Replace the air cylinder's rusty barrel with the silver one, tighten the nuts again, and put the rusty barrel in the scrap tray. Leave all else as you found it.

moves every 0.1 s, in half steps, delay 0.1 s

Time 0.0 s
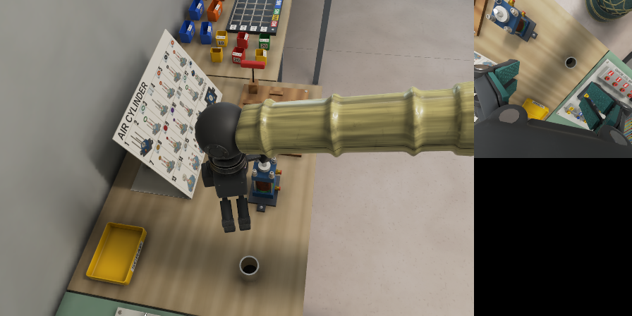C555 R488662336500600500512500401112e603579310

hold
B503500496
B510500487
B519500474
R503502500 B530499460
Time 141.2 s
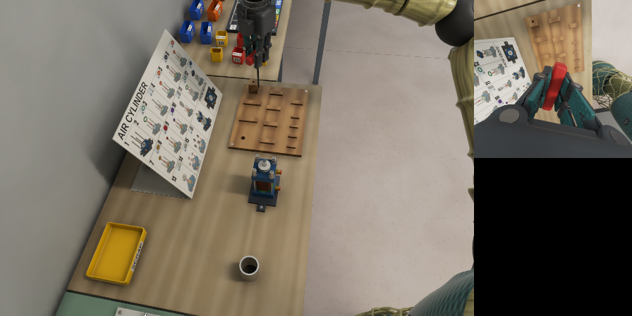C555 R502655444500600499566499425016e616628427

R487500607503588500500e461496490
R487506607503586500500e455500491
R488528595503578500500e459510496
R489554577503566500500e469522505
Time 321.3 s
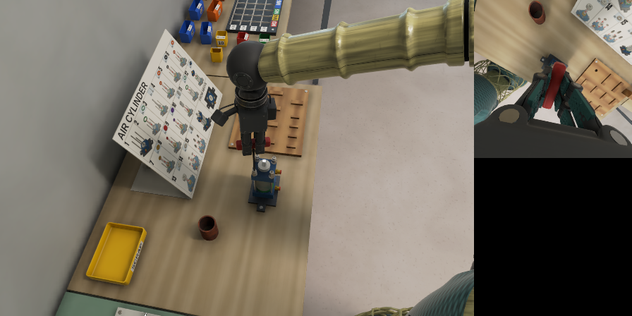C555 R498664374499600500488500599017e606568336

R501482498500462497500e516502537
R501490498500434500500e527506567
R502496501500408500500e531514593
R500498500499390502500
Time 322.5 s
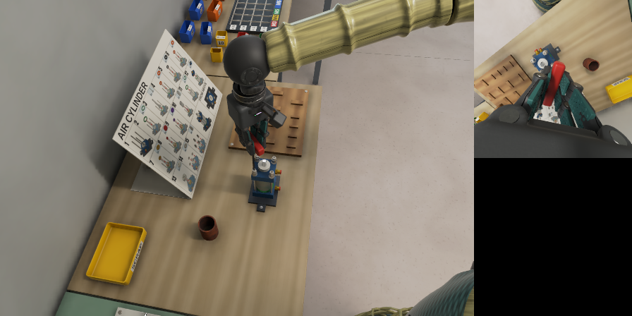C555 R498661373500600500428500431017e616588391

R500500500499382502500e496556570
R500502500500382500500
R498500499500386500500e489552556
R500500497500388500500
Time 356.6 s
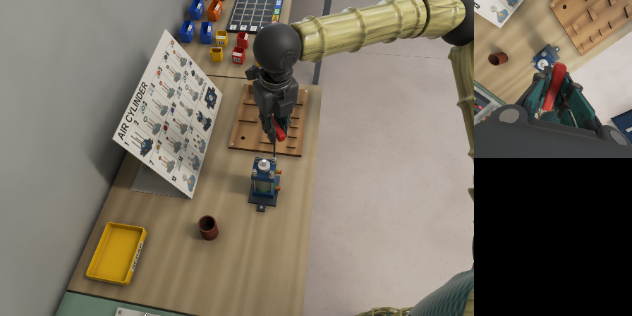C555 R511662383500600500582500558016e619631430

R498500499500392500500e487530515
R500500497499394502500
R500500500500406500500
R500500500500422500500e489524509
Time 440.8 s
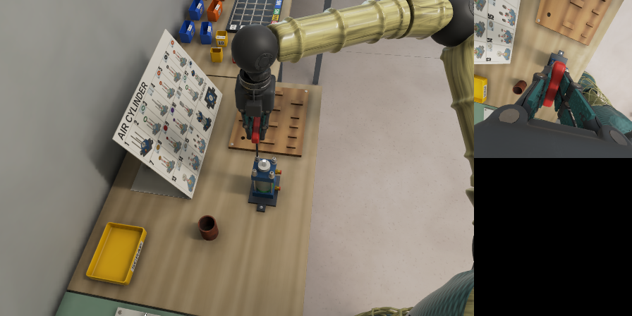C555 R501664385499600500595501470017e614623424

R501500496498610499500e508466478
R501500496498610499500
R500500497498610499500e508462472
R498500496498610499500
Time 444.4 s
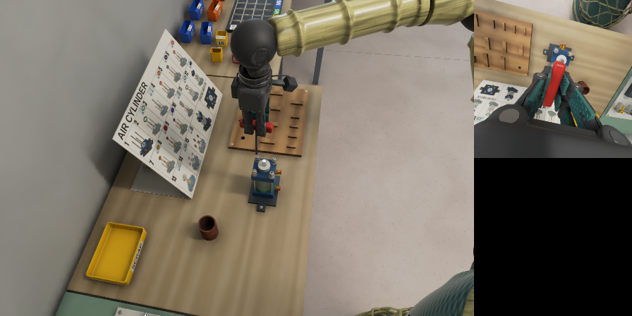C555 R501661385500600500485500401017e618609414

R498506499500486500500
R500510500
R501510498
R500506497500500500500
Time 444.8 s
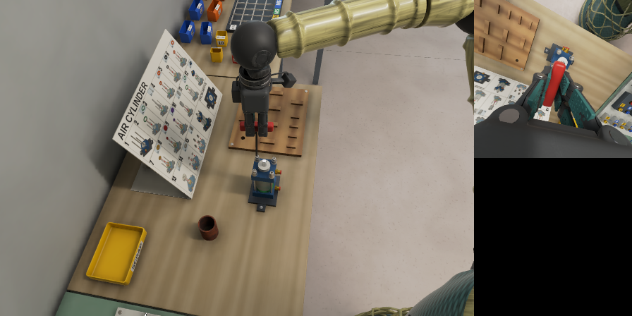C555 R501663385500600500495500400017e617611416

R498506499
R500508500
hold
R500508500
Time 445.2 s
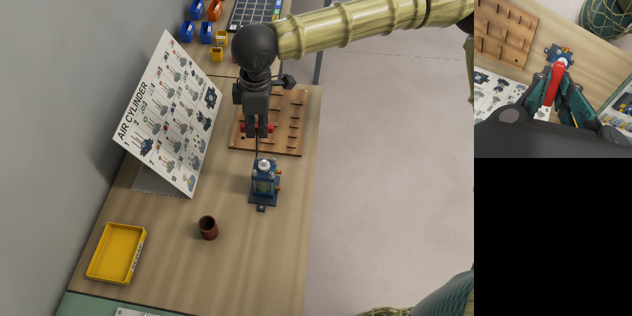C555 R501663385499600500495500400017e617611416

hold
R498508499
hold
R498506499
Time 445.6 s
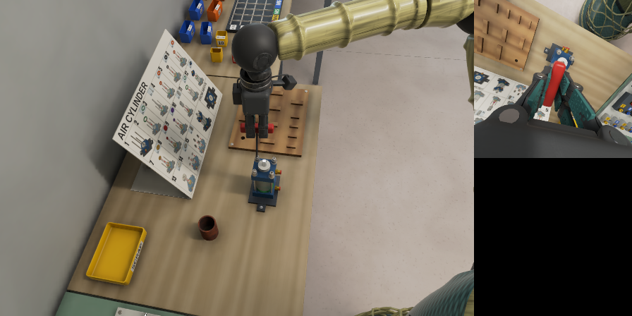C555 R501663385500600500495500400017e617611416

R500500500
R500498500
R500500500
hold
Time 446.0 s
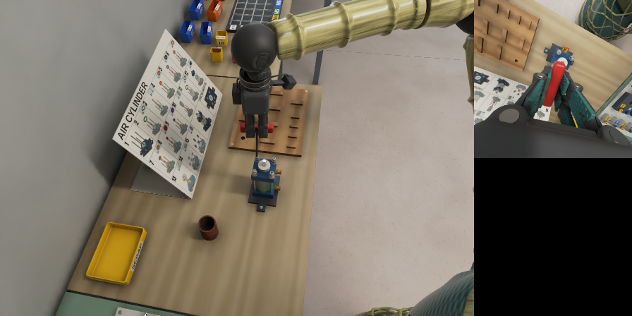C555 R501663385500600500495500400017e617611416

R501500496
R503500497
R503500500
R502500504
R499500504
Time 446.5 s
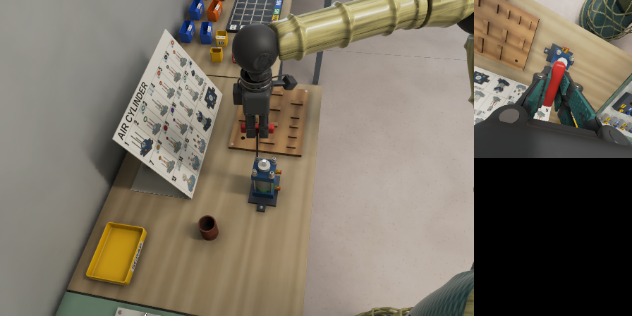C555 R501663385500600500495500400017e618611416

R496500502
R496500499
R494500498
R495500496
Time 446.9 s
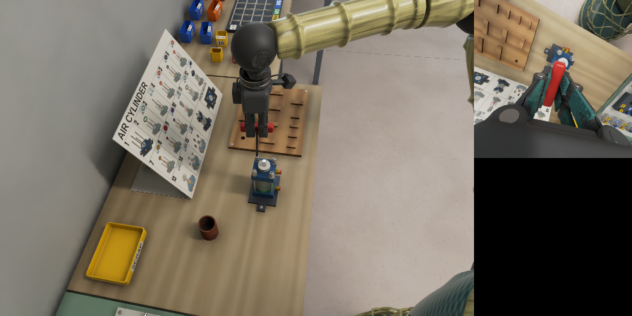C555 R501663385500600500495500400017e617611416

R497500495
R501500493
hold
R504500498
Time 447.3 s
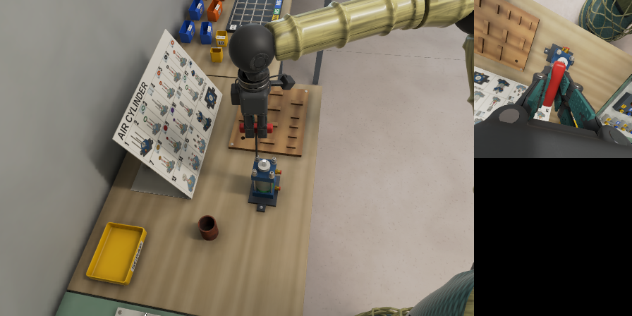C555 R501663384500600501495501400017e617610415

R504500501
R503500503
R502502501
R497504500
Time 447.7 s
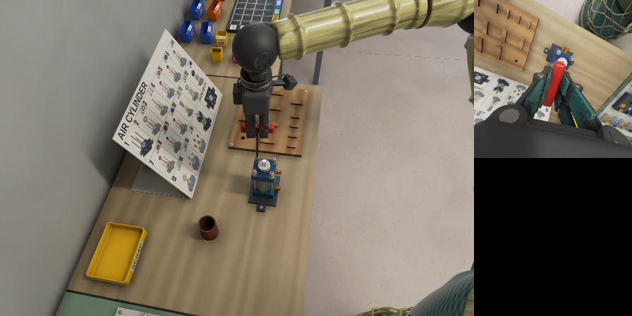C555 R501663385500600500495500400017e618611416

hold
R498504499
hold
hold
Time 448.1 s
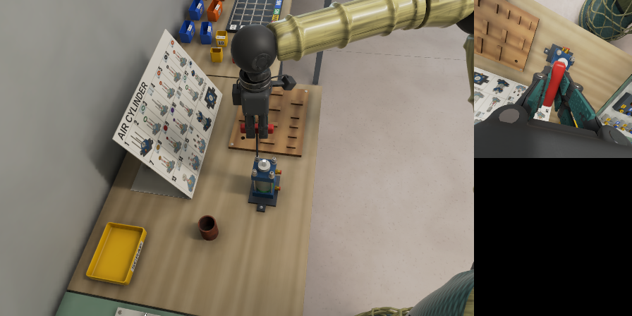C555 R501664385500600500495500400017e617611416

R498500499500530500500e501496496
R501500498500564500500
R500500497500588500500e508466472
R500500497500602500500
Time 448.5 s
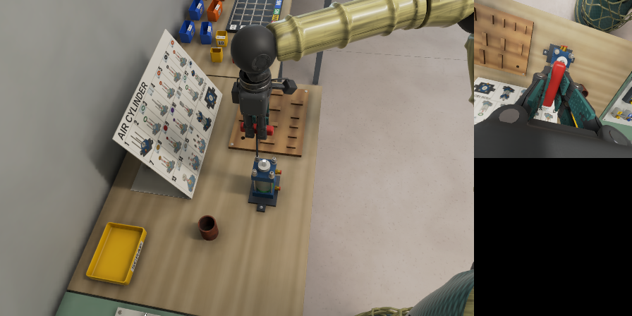C555 R501664385500600500465500406017e618607413

R500500497500600500500e506458463
R500500497501588498500
R498500499501566498500
R500500500501550498500e500480479
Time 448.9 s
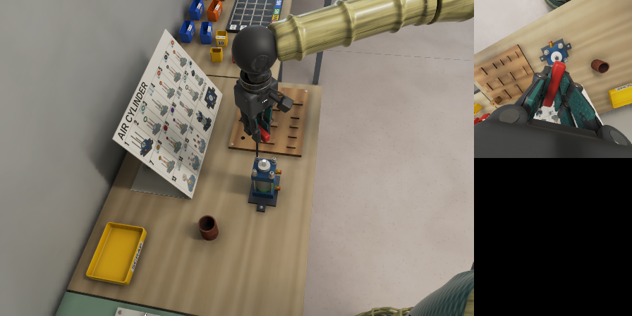C555 R501664384499600500415499448017e619599405

R500500500500544500500
R500500500500544500500
R500500497501542498500
R500500497501542498500e498482475
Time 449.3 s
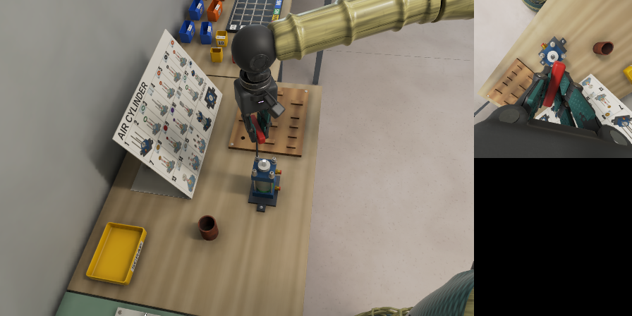C555 R501664385499600499403499475017e620596401

R501500498501544498500
R500500500500544500500
R501500498501544498500e498480477
R500500497501544498500
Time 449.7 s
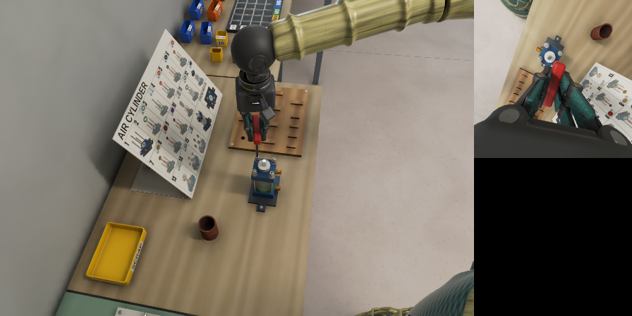C555 R501664385499600499400499504017e620592397

R500500500501544498500
R500500500501542498500
R501500498501530498500
hold
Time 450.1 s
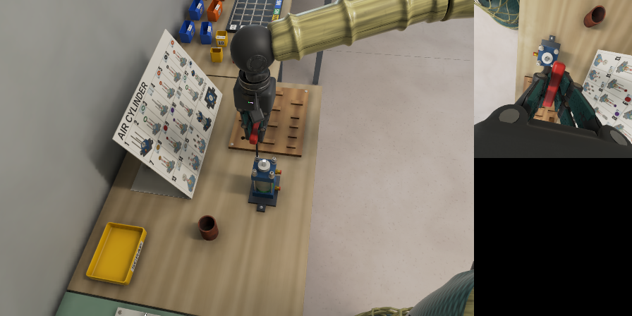C555 R500664385500600499404500529017e619589393

hold
R501500498501494498500e498506506
R500500497501484498500e497510513
R501500498500486500500
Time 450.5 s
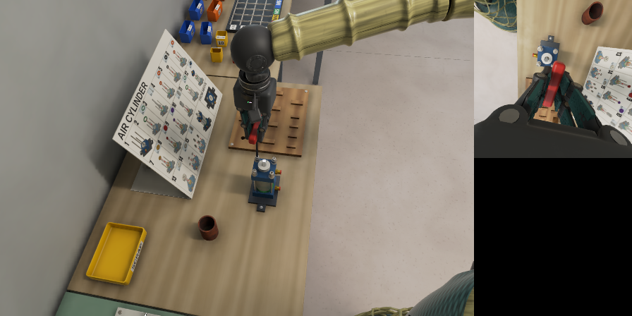C555 R500664384500600500404500527017e619590394

R500500500
R500500500500498500500
hold
hold
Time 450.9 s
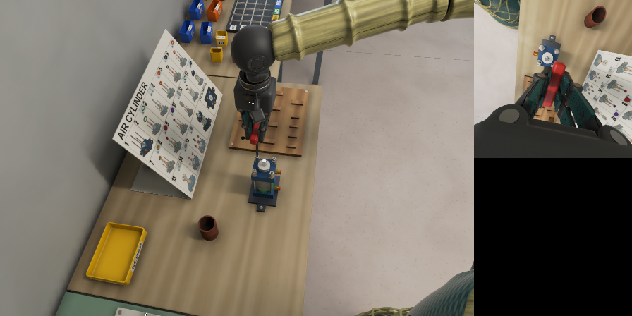C555 R500664385500600500403500523017e620590395

R501494498
R501490498
R500486497
R498486499501496498500
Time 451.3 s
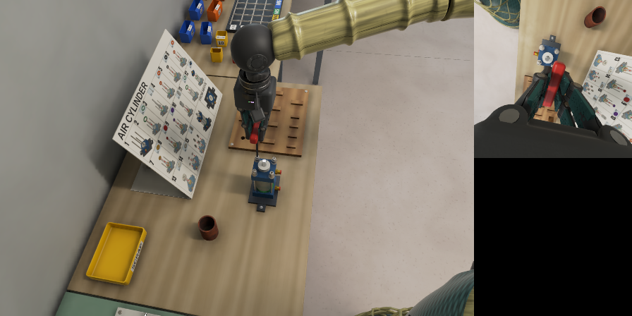C555 R501663384500600500403500523017e620590394

R498480499500470500500
R500476500500442500500e502524531
R505476497500416500500e502536544
R508480491500400500500e502540547
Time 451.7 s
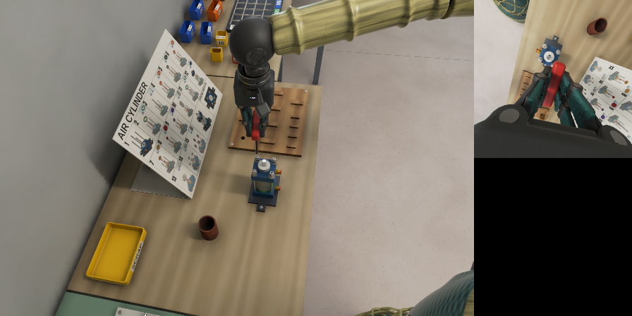C555 R501658384500600500400500494017e620594399

R514486478500394500500e505540546
R521494466500392500500e506538545
R528500461498392499500e509538542
R529500459498394499500e507538538
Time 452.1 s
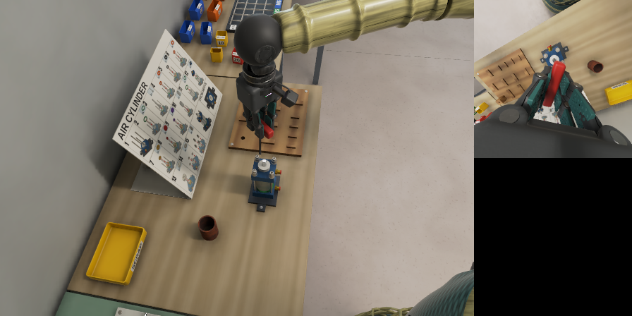C555 R504656379500600501435500424017e622602409

R526502464498412499500e507532529
R520502470498434499500e503522521
R511506481498458499500e501514514
R504512493500478500500e498512512
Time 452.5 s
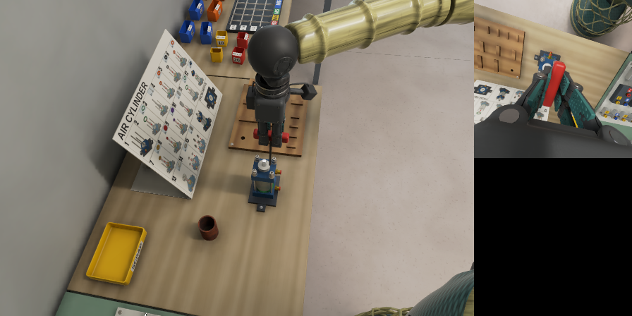C555 R510657372500600500488500401017e622607413

R501514498500490500500e499508507
R500514500
R500514500
R498516499
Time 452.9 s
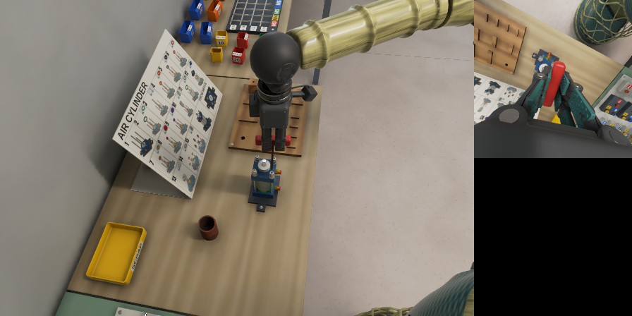C555 R510660372500600500495500400017e622609415

R498516499
R501512498
R501508498
R500506500
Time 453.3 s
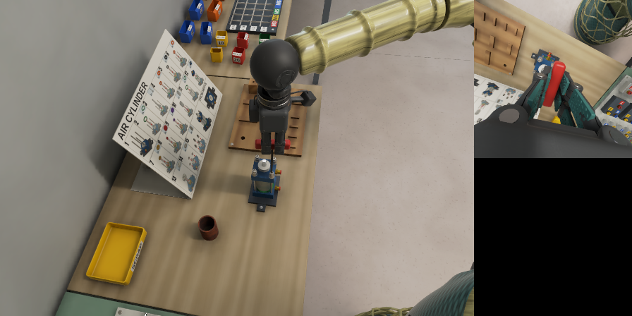C555 R510663372500600500495500400017e622609415

R500506500
R498506499
hold
hold
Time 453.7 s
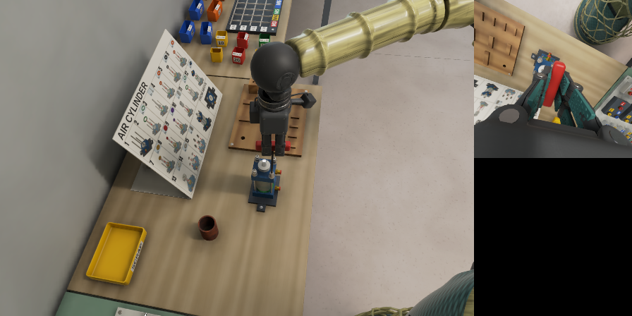C555 R510664372500600500495500400017e622609415

R501500498500530500500e505492494
R501500498499564502500
R503500497500590500500e513464469
R500500497501606498500
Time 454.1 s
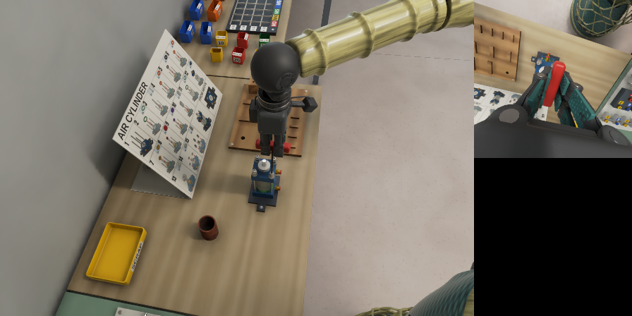C555 R510664372500600500466500406017e624605412

R500500497501602498500e511456457
R501500498501588498500
R500500500500568500500
R500500500501552498500e504476474
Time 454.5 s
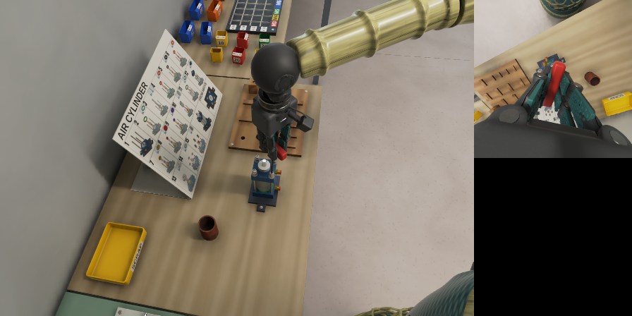C555 R510664371500600500415499448017e626597404

R501500498501544498500
R501500498501544498500
R501500498501544498500
R501500498501544498500e501478474
